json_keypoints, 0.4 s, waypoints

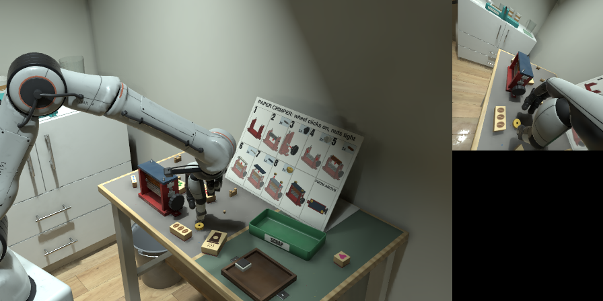R 573 -183 73, 0 1 -100, 67 75 1, 38, tips 22 36 176, 34 96 178, 9 96 178, -14 57 94, -30 56 84. Base. Camera -265 -852 831, 73 50 -47, 56 -83 0
{"arm": {"points": [573.0, -184.6, 192.9, 553.3, -205.1, 72.7, 592.3, -161.5, 73.1], "thumb": [21.6, 36.3, 176.1], "index": [33.6, 95.8, 177.8], "middle": [9.0, 96.4, 177.9], "ring": [-13.9, 57.0, 93.7], "little": [-30.4, 55.6, 84.4]}, "base": [0.0, 0.0, 0.000]}

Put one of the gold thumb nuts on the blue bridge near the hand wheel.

{"arm": {"points": [571.8, -185.8, 140.2, 552.9, -206.5, 19.9, 591.9, -162.9, 20.5], "thumb": [21.5, 37.2, 176.3], "index": [33.9, 96.6, 178.3], "middle": [8.9, 96.5, 177.9], "ring": [-14.0, 57.1, 93.4], "little": [-30.1, 55.6, 84.4]}, "base": [0.1, 0.1, 0.000]}
